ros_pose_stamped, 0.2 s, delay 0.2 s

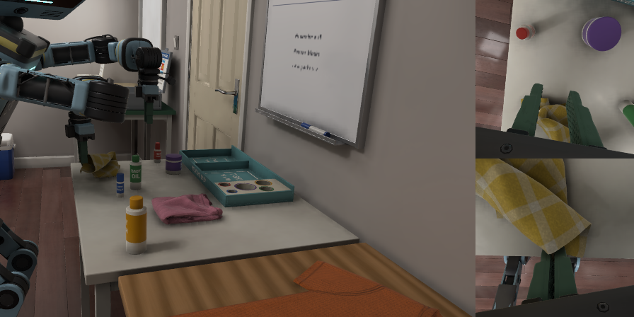R 311 -34 846, 4 2 -100, 35 -94 -1, 2. L 522 72 956, 1 -1 -100, 10 -99 1, 29. Base. Camera 390 -1451 1248, 28 92 -26, 96 -27 7
right_pose: {position: {x: 0.3115, y: -0.0342, z: 0.8456}, orientation: {x: -0.984, y: -0.176, z: -0.020, w: 0.008}}
right_gripper: {position: 0.0025}
left_pose: {position: {x: 0.5222, y: 0.0722, z: 0.9564}, orientation: {x: 0.999, y: 0.050, z: 0.003, w: 0.003}}
left_gripper: {position: 0.0290}
base: {forward: 0.0000, left: 0.0000, turn_left: 0.000}

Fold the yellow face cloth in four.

right_pose: {position: {x: 0.2997, y: -0.0349, z: 0.8465}, orientation: {x: -0.997, y: -0.068, z: -0.026, w: 0.007}}
right_gripper: {position: 0.0000}
left_pose: {position: {x: 0.5220, y: 0.0721, z: 0.9565}, orientation: {x: 0.999, y: 0.050, z: 0.003, w: 0.003}}
base: {forward: 0.0000, left: 0.0001, turn_left: 0.000}
